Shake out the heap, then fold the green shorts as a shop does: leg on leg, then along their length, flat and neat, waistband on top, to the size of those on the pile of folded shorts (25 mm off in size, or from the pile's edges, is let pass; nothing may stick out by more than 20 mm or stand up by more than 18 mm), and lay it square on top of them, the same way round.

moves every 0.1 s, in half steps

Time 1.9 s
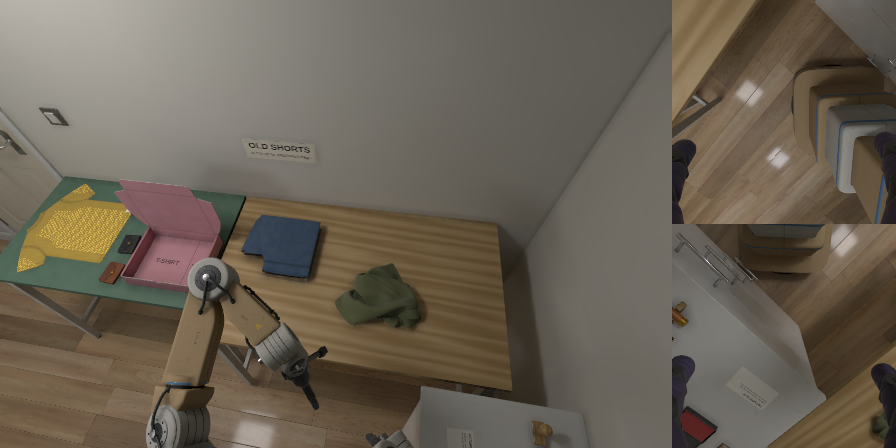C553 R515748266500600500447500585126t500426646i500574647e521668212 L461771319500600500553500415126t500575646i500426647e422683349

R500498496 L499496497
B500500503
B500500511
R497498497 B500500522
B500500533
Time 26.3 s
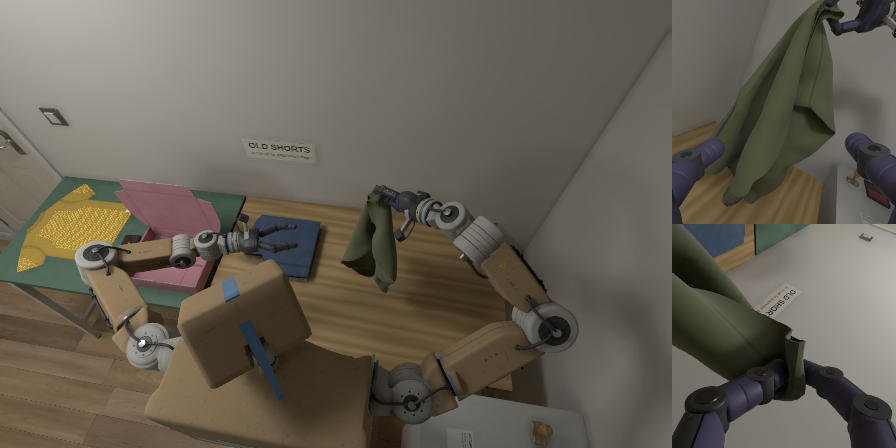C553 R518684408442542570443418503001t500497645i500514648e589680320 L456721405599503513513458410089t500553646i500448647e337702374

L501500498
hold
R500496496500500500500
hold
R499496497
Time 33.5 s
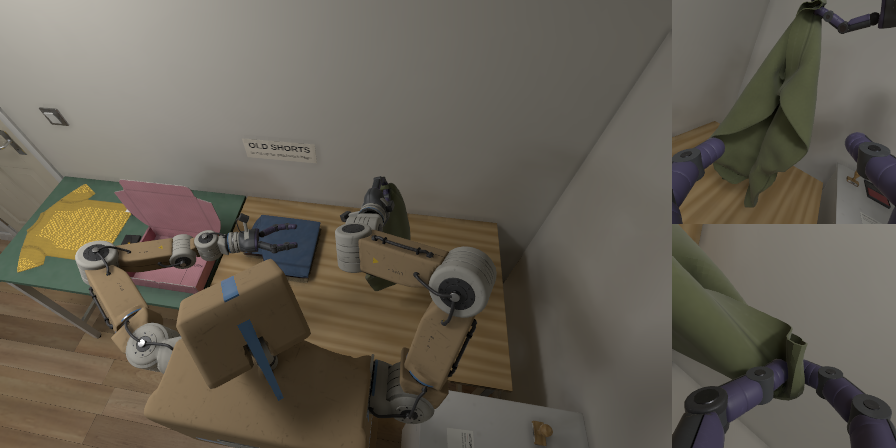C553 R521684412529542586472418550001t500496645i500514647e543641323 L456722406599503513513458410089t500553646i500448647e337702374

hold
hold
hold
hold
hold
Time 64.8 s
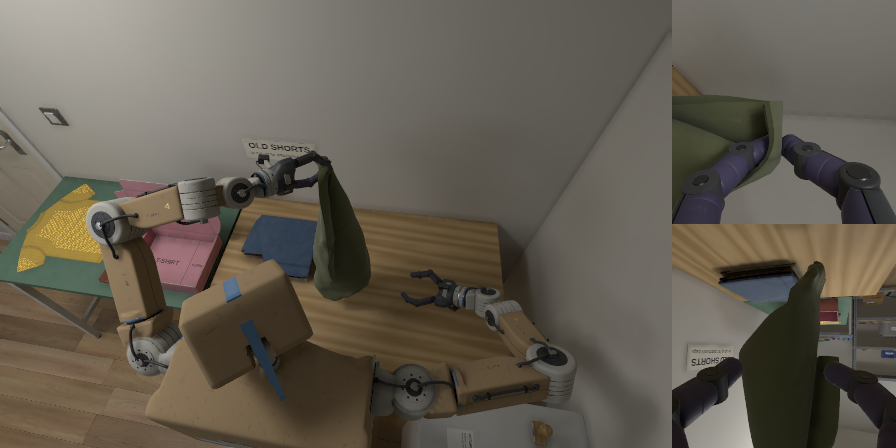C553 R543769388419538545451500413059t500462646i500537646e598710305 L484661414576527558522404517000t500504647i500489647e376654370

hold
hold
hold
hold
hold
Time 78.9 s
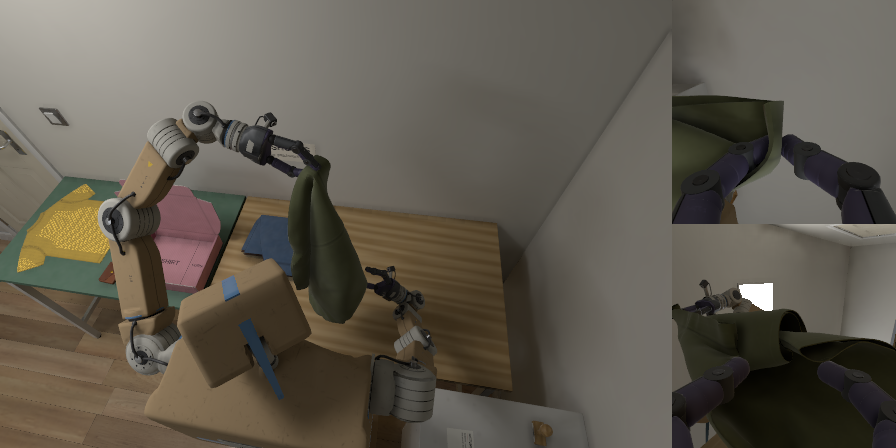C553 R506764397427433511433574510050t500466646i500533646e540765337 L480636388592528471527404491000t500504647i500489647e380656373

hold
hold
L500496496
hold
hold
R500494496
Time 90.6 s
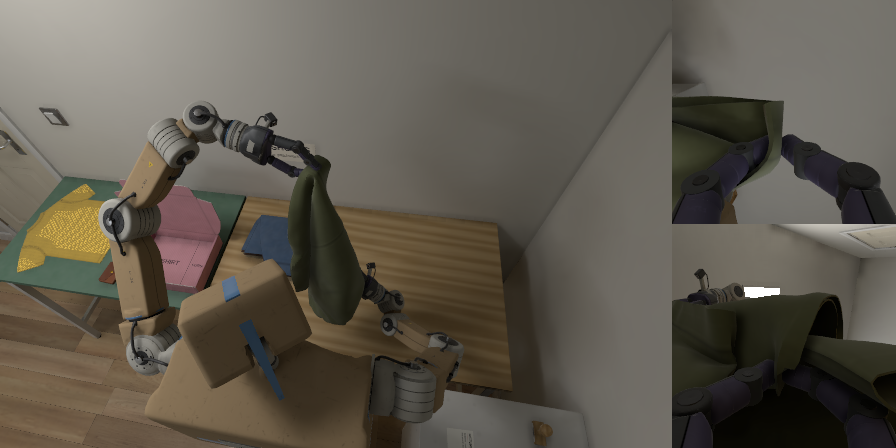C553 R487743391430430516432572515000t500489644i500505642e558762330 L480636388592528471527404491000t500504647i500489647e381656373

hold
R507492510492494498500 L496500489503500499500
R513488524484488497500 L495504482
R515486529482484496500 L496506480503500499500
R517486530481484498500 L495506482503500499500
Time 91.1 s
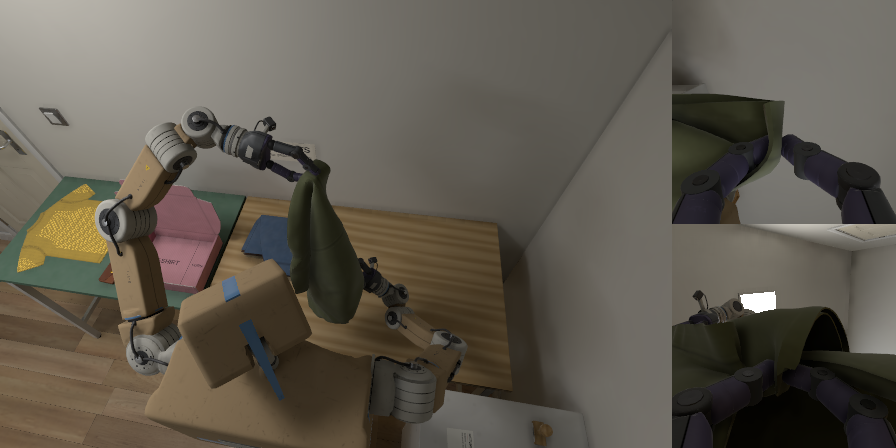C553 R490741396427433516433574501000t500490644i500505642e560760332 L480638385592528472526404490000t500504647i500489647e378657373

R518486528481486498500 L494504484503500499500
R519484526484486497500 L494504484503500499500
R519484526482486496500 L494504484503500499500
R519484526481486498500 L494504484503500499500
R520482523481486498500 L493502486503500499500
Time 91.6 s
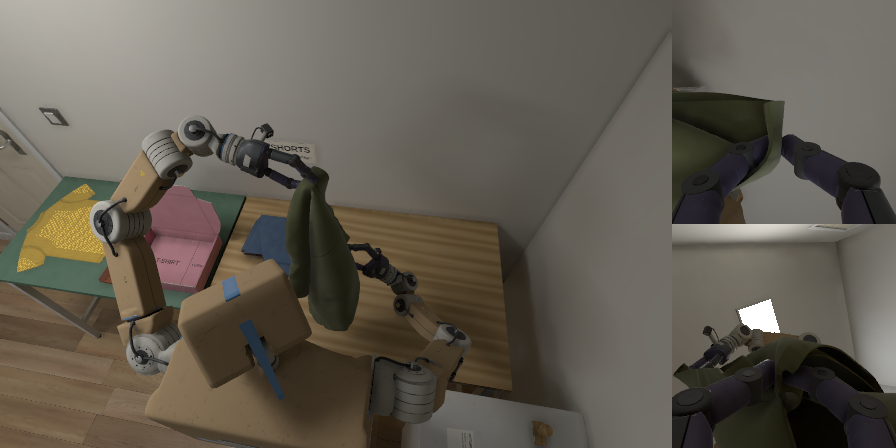C553 R496738404424437517435573479000t500490644i500505642e561757335 L479639382592528473525404487000t500504647i500489647e374658374

R523482522481486498500 L492502488505500498500
R525480522479486497500 L492500490505500498500
R524480520479486497500 L489500491505500498500
R526478516479488497500 L488500492505500498500
R528476515477488496500 L489500495505500498500
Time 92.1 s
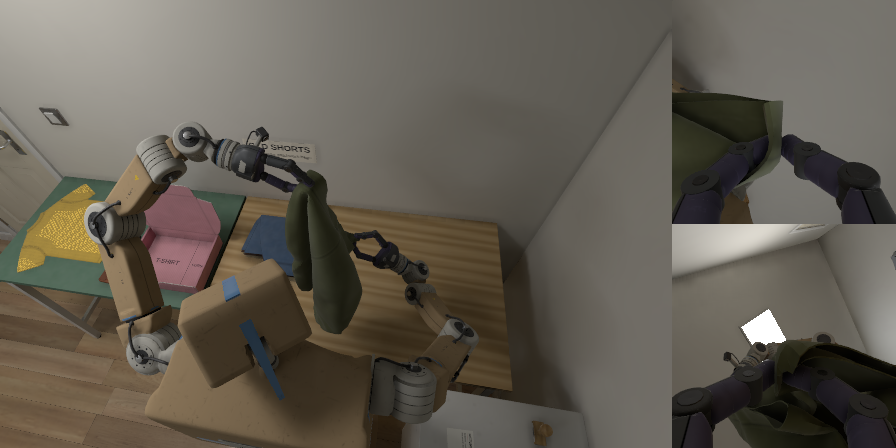C553 R503733410420443519441568457000t500490644i500505642e565752336 L476640380593527474523404483000t500504647i500489647e370659374

R530474511478488494500 L489498495505500498500
R531472510478488494500 L486498496507498499500
R532472508477488496500 L486498498508498497500
R532470506477488496500 L484496501508498497500
R532468506477488496500 L485498504508500497500
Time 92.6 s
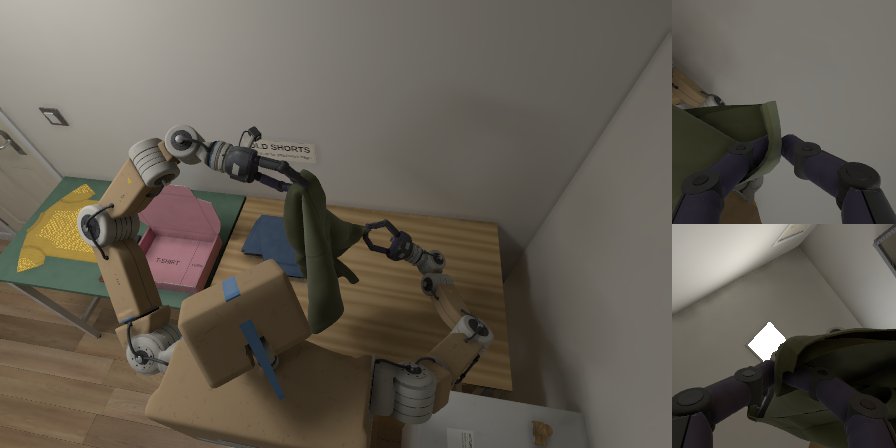C553 R512727413416450521450559437000t500490644i500505642e572745336 L473640381594527478522405477000t500504647i500489647e367660373

R535468505477490494500 L485498504508500497500
R534468502477492494500 L484498506508498497500
R533466500477492494500 L482498505509498495500
R534462498478492494500 L482500505511498496500
R534462498478492494500 L482502510510498498500
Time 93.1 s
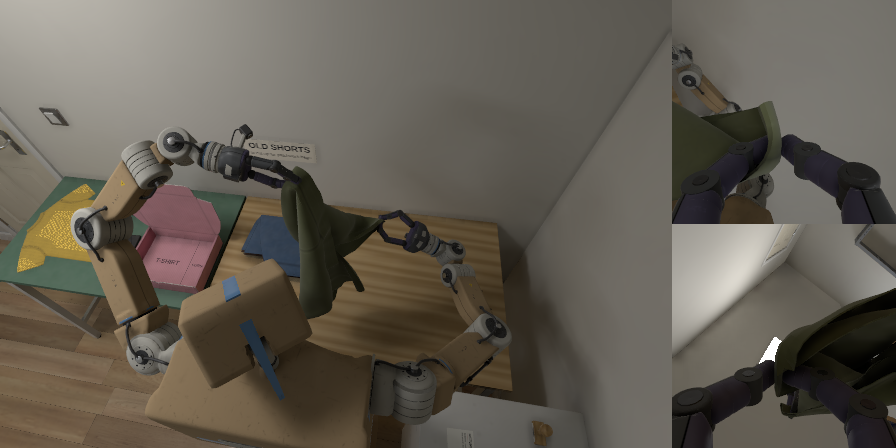C553 R521718414412459523458546422000t500490644i500505642e580737333 L469641383595525481519407469000t500504647i500489647e362661373

R532462497478492494500 L482502510508498497500
R533460495479494493500 L484502510508498497500
R529458494480496491500 L484504510508496497500
R530456492480496491500 L483506512510496498500
R528456491481496493500 L483508512510498498500
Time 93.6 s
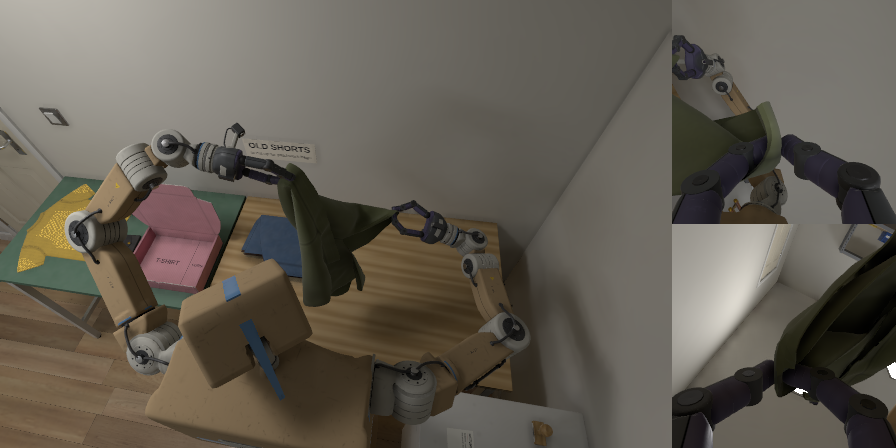C553 R530708413408470526465532412000t500490644i500505642e586727330 L466643387596524486518409462000t500504647i500489647e358663372

R527456490483498494500 L483508512508498497500
R525454489484498493500 L484510515508496497500
R525452489484498491500 L484512515508496497500
R523452488486500492500 L486514516508498497500
R521452488486502492500 L486516516508498497500
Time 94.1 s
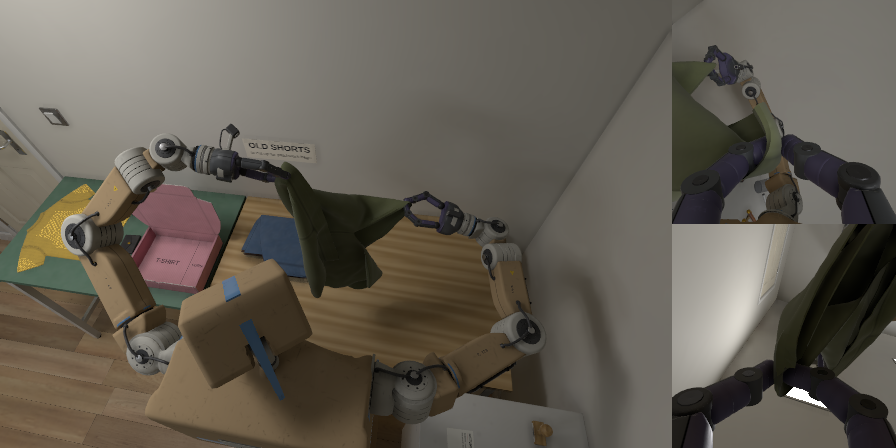C553 R537697411406480529467521408000t500490644i500505642e591717327 L463647392597523490516411456000t500504647i500489647e354666372

R522450486486502492500 L486518516508496497500
R520450485486500492500 L486518516508496497500
R517450486488502492500 L489518515508496497500
R516448485489502491500 L488520517508496497500
R516448483489502491500 L488522517507496499500
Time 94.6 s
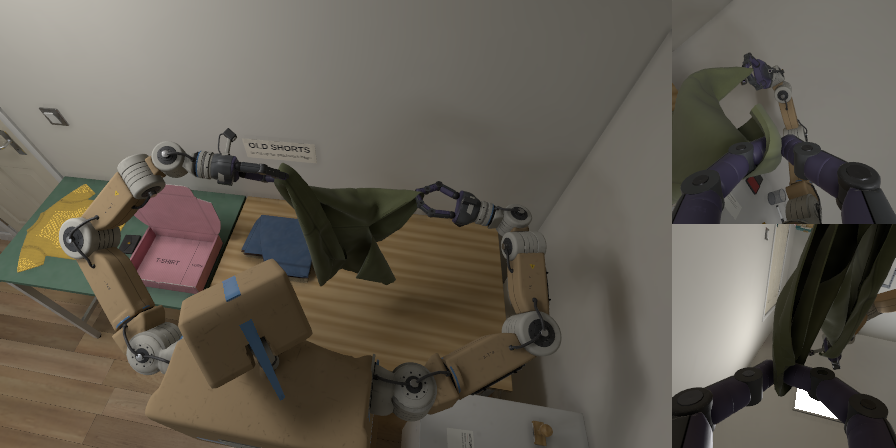C553 R543684408406491532467513406000t500490644i500505642e593706323 L460653398598521495516414451000t500504647i500489647e350670372

R515448482489502491500 L487522518507496499500
R514446484489502491500 L488522517508496497500
R514446484489502491500 L488524517508496497500
R515446482489502491500 L487524518508496497500
R513446482487502490500 L489524519506496496500
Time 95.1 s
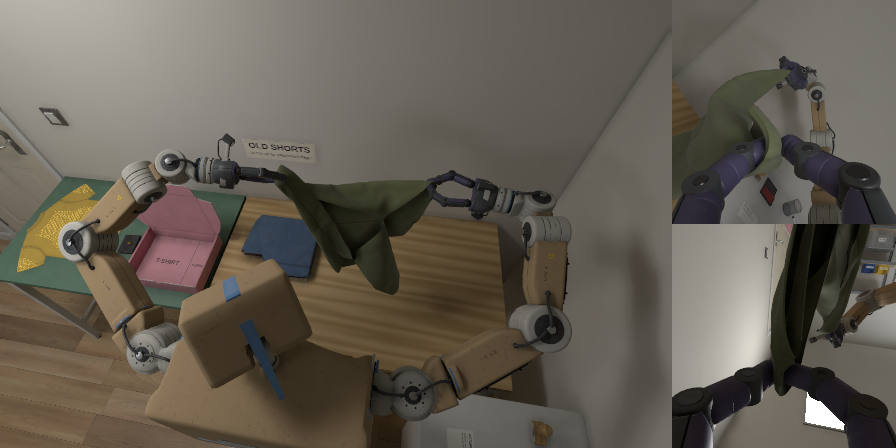C553 R548670404406504534466504406000t500490644i500505642e591689322 L458660404598518500515418445000t500504647i500489647e346676373

R513446482486502492500 L490522517506496496500e491512500
R512448483488502492500 L490524517507496499500
R506466487494502495500 L491514509
hold
hold
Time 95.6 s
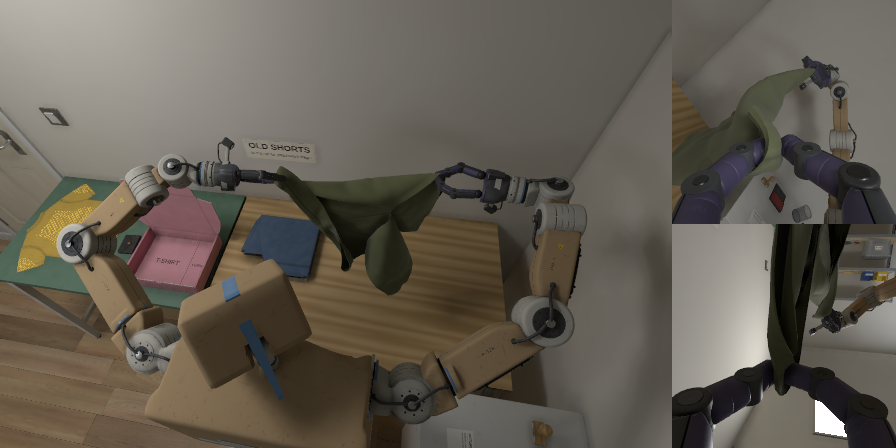C553 R550663402407509535465500406000t500490644i500505642e589681321 L457664407598518502516419443000t500504647i500489647e345677373

hold
hold
hold
hold
hold
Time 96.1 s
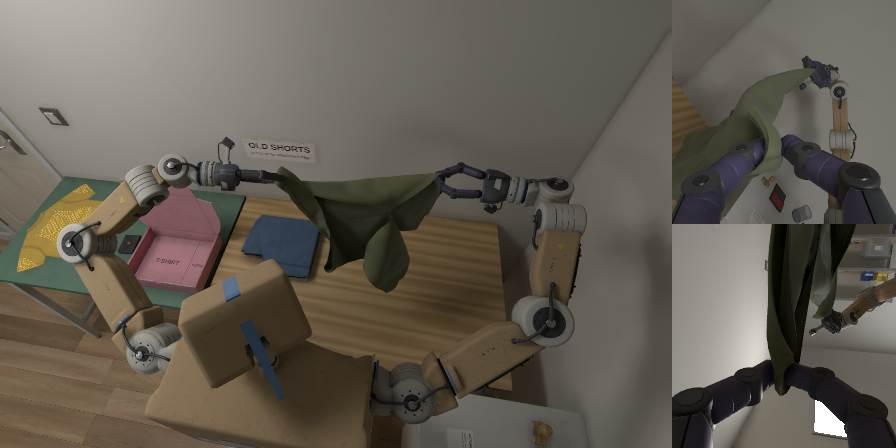C553 R550664402407509535465500406000t500490644i500505642e589681321 L457664407598518502516419443000t500504647i500489647e345677373

hold
hold
hold
hold
hold
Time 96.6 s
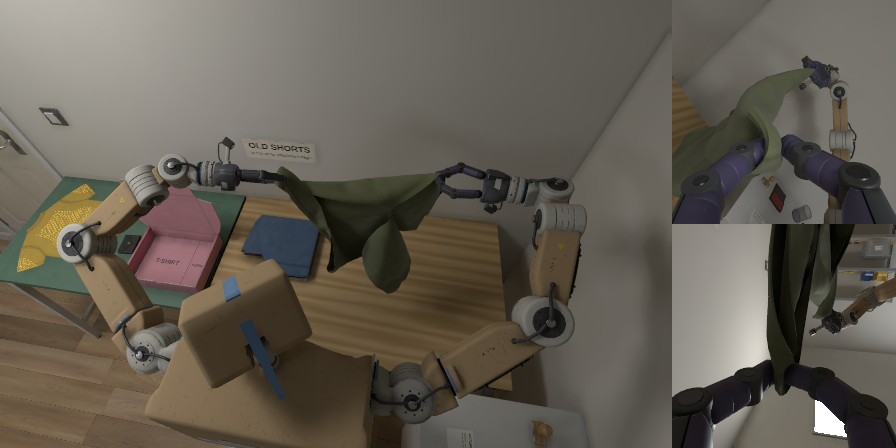C553 R550664402407509535465500406000t500490644i500505642e589681321 L457664407598518502516419443000t500504647i500489647e345677373

hold
hold
hold
hold
hold
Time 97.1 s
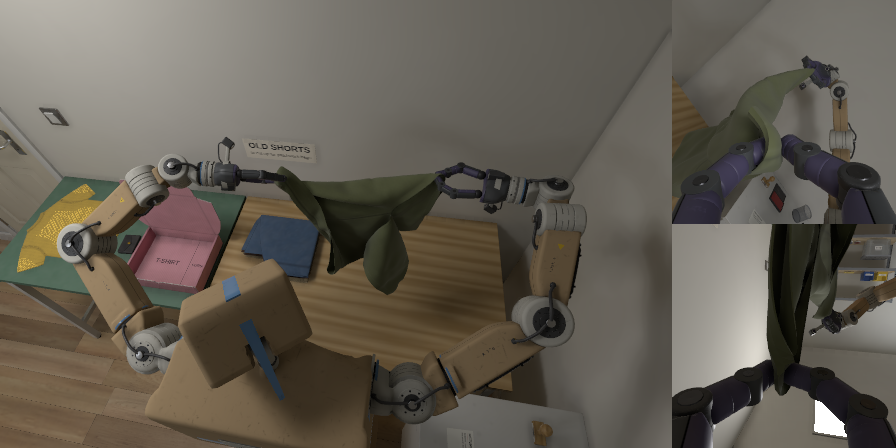C553 R550664402407509535465500406000t500490644i500505642e589681321 L457664407598518502516419443000t500504647i500489647e345677373

hold
hold
hold
hold
hold
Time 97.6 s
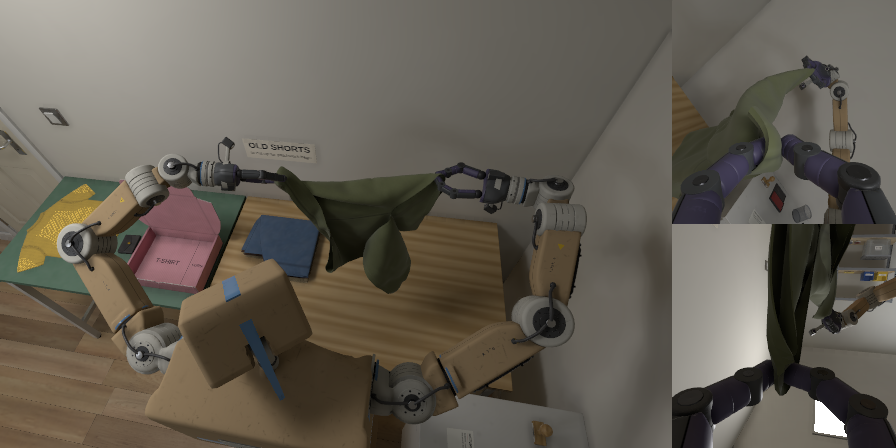C553 R550664402407509535465500406000t500490644i500505642e589681321 L457664407598518502516419443000t500504647i500489647e345677373

hold
hold
hold
hold
hold
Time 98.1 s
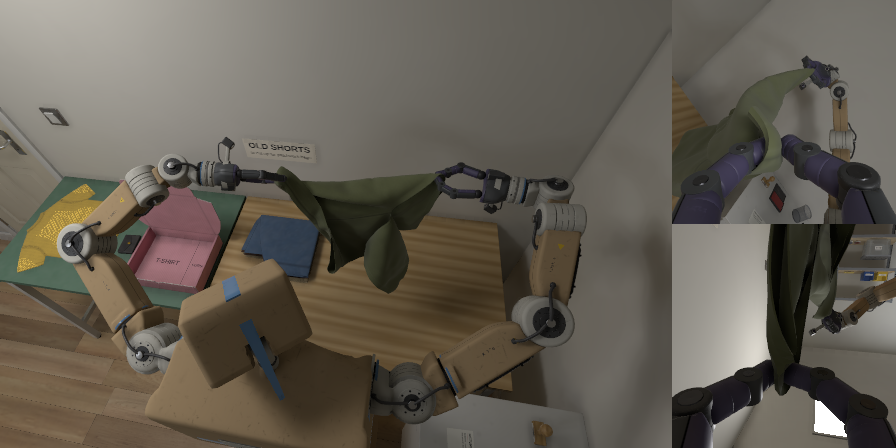C553 R550664402407509535465500406000t500490644i500505642e589681321 L457664407598518502516419443000t500504647i500489647e345677373

hold
hold
hold
hold
hold
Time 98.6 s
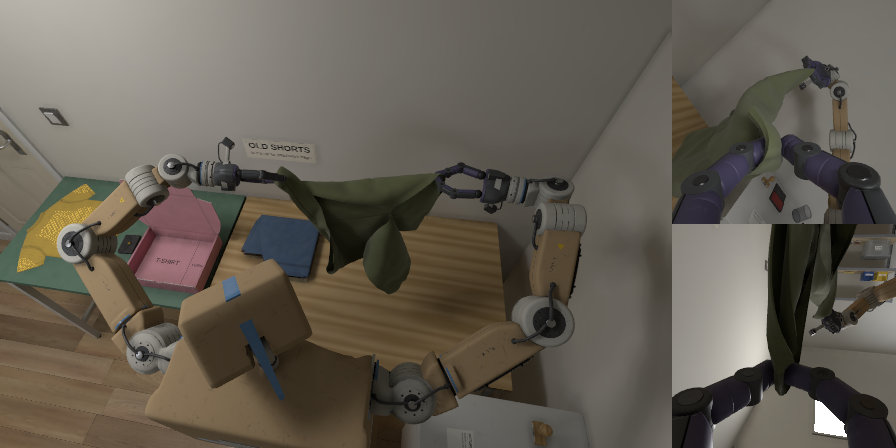C553 R550664402407509535465500406000t500490644i500505642e589681321 L457664407598518502516419443000t500504647i500489647e345677373

hold
hold
hold
hold
hold
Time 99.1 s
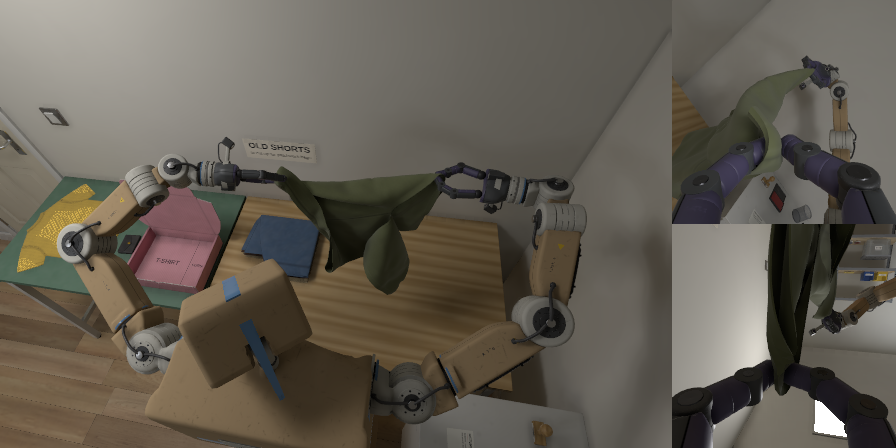C553 R550664402407509535465500406000t500490644i500505642e589681321 L457664407598518502516419443000t500504647i500489647e345677373

hold
hold
hold
hold
hold
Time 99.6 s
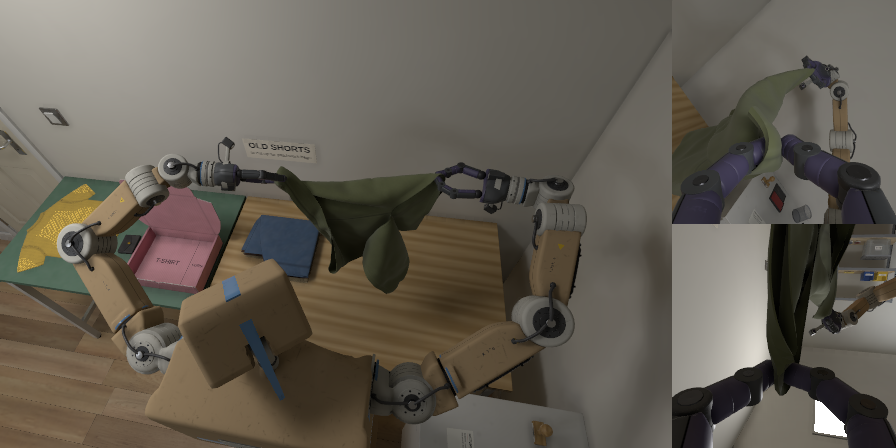C553 R550664402407509535465500406000t500490644i500505642e589681321 L457664407598518502516419443000t500504647i500489647e345677373

hold
hold
hold
hold
hold
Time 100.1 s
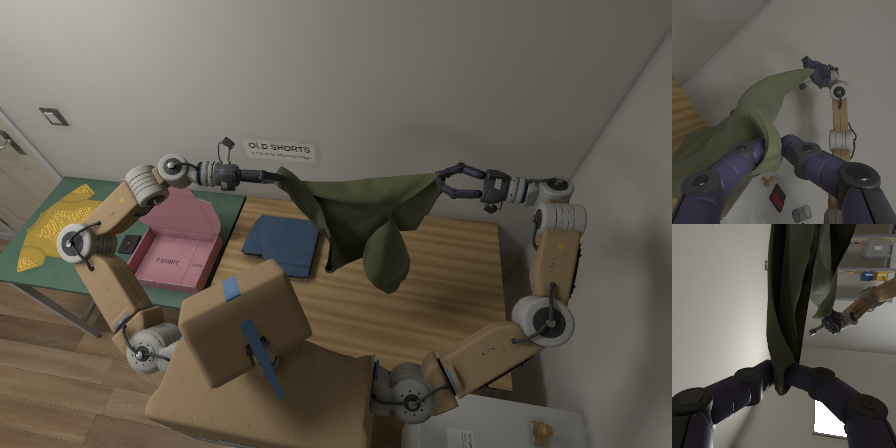C553 R550664402407509535465500406000t500490644i500505642e589681321 L457664407598518502516419443000t500504647i500489647e345677373

hold
hold
hold
hold
hold
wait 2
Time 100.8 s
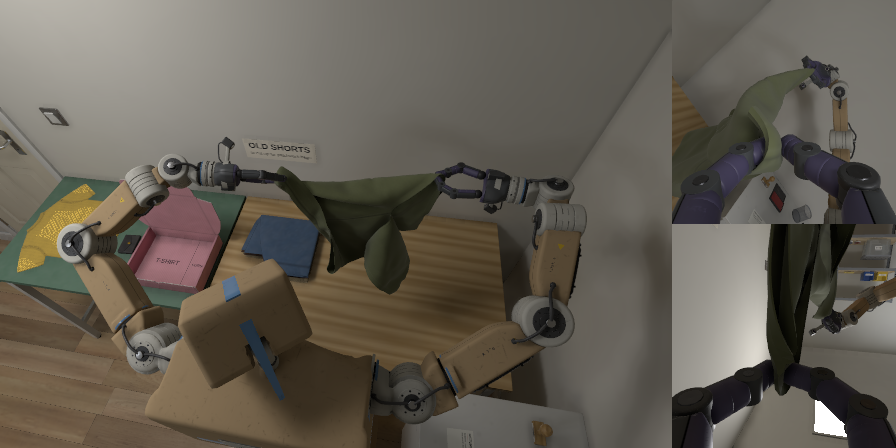C553 R550664402407509535465500406000t500490644i500505642e589681321 L457664407598518502516419443000t500504647i500489647e345677373

hold
hold
hold
R497520501 L497496497
R497546503503500499500 L499496497
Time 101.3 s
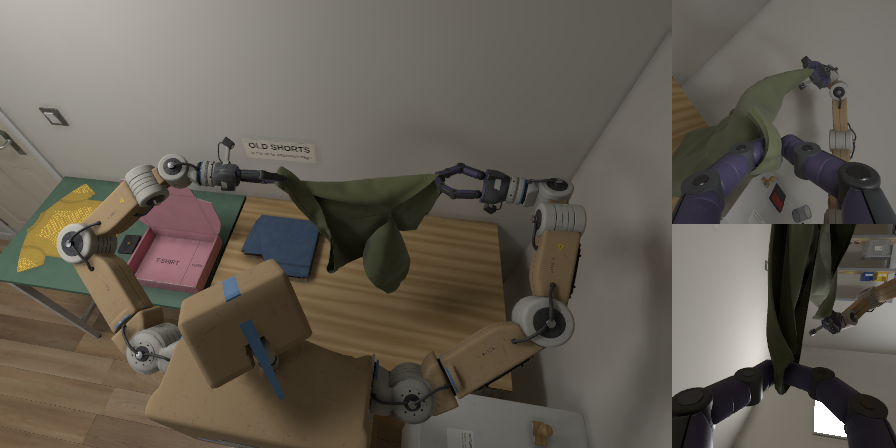C553 R550665403407509535465500406000t500490644i500505642e589682321 L457664407598518502516419443000t500504647i500489647e345677373

R496556505 L503496497501498498500
R498554505503500499500 L506494496501494498500
R497554503503502497500 L509492495500492500500
R494552504503502497500 L509490495500492500500
R492552503503500499500 L511490496500492500500
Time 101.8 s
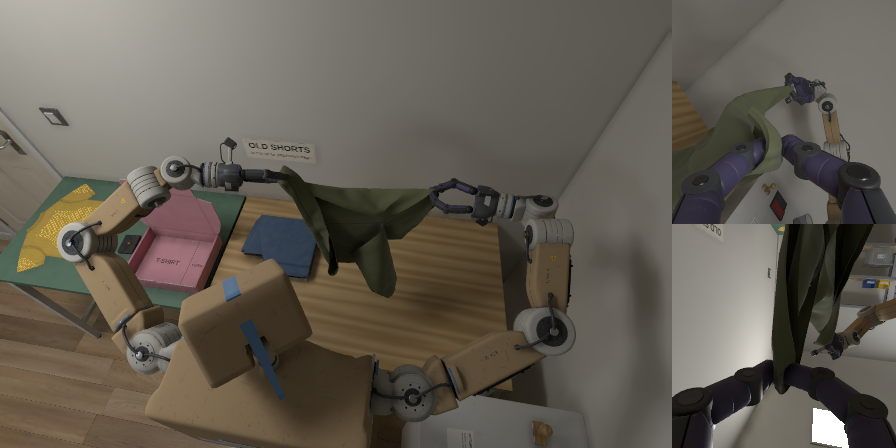C553 R550681405407510536464503407000t500490644i500505642e592691320 L459663407598517507518419444000t500504647i500489647e346676373

R491554505503500499500 L515490496502490501500
R490554507503500497500 L517490497502488501500
R487552505503500497500 L517488497501488498500
R485552504504502500500 L520486496501488498500
R483552503 L522488495500486500500
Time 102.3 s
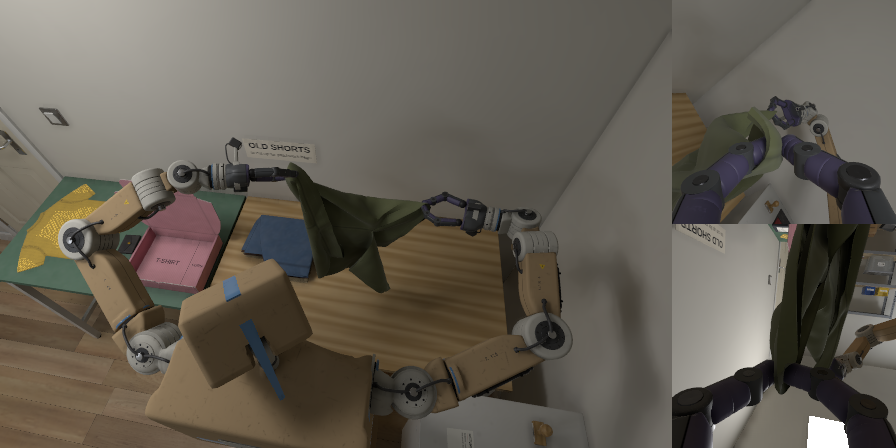C553 R547696407407509537464507407000t500490644i500505642e594699319 L465661407597517517524419446000t500504647i500489647e349672373

R482554505503502499500 L522488495500486500500
R477552507503502499500 L522486495500486500500
R473550507504502500500 L521486497500484500500
R471550506504504500500 L521486497501484498500
R469552506504504500500 L522486495501486498500
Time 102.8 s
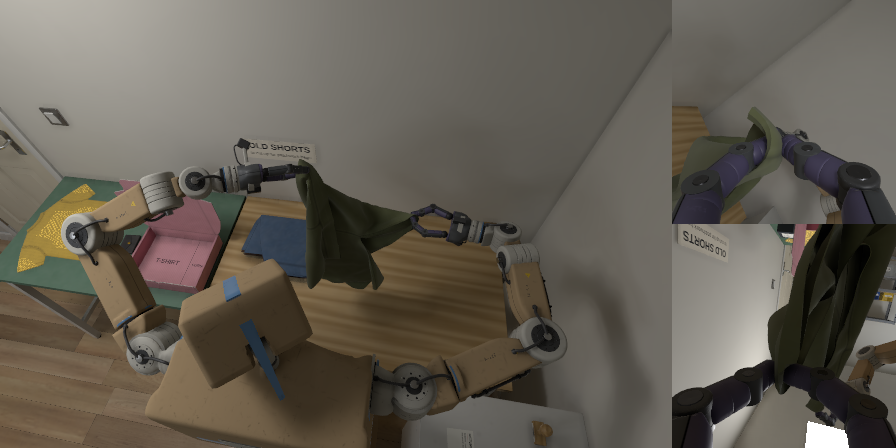C553 R541711410408508539462510408000t500490644i500505642e595706319 L472658407594517530531419450000t500504647i500489647e355666372

R467550505504504502500 L522486495500486500500
R464548506504504502500 L520486496500486500500
R462550507505504502500 L518488495503486499500
R459550508505504502500 L515488496503488499500
R457550507504504502500 L515488496500490500500
